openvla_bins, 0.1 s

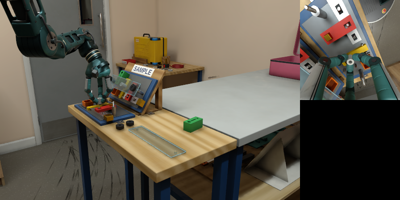R -198 -4 1028, 1 96 29, -91 -11 41, 13, tips 0 -14 152, 13 8 152, -13 8 152. Base. Camera 1192, -1 -96 -29

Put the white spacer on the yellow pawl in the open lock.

128 130 129 128 128 128 0 128 128 128 128 128 128 128 128 128 128 128 128
